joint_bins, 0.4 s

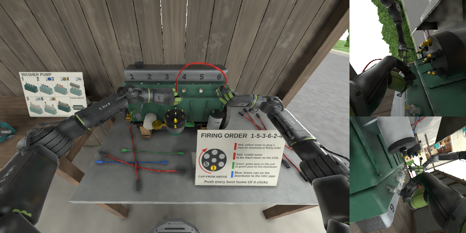R joints 56 44 -39 60 -32 66 -24, 650 -244 382, 76 54 36, -42 83 -37, 13, tips 14 32 124, 23 60 125, 5 61 125, -11 43 56, -22 41 51. L joints 74 32 -71 80 -49 35 51, 620 -8 349, 76 -55 -35, 55 83 -11, 13, tips 15 -32 125, 23 -60 126, 7 -62 125, -10 -43 56, -22 -42 51. Torso joints 398. Base. Head 0 41. Camera 108 -1 675, 75 0 -66, 0 -100 0

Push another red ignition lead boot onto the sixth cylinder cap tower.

130 123 127 119 127 132 124 0 128 128 128 128 128 128 128 128 128 128 128 128 128 128 128 128 127 128 127 128 129 127 0 128 128 128 128 128 128 128 128 128 128 128 128 128 128 128 128 128 128 128 128 128
